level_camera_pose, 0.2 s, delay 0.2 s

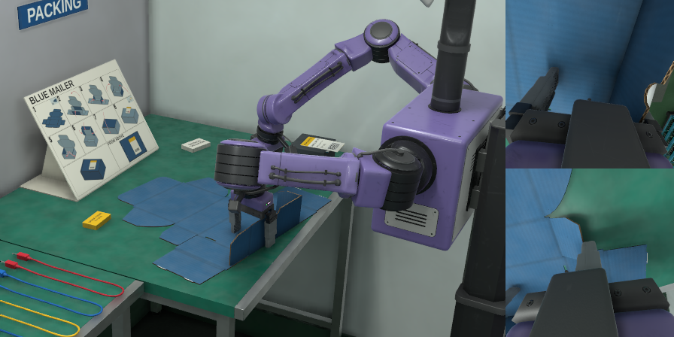R 51 872 1929, -15 98 13, 61 -1 79, 0. L 35 914 1685, 6 99 12, 80 3 -60, 94. Base. Camera 929, 2 40 92, 100 -4 0
R513718732485598513561499579000 L509729671506599512580503440094 B500500500

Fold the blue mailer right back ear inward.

R510716730485598512559499580010 L508729671506599512580503440094
